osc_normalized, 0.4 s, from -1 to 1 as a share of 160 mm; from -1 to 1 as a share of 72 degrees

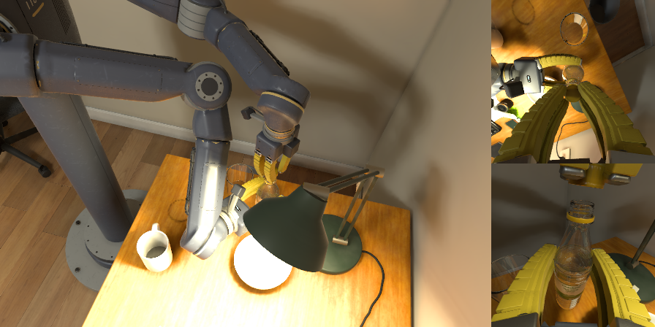R 634 -230 872, 72 67 -19, 68 -73 0, 57. L 625 -239 984, 0 0 -100, 63 78 0, 17. Camera 547 -761 1723, 1 59 -81, 100 3 4

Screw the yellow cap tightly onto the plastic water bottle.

[0.000, 0.000, 0.000, 0.000, 0.000, 0.000, 0.19, 0.003, 0.000, -0.108, 0.000, 0.000, 0.000, 0.95]
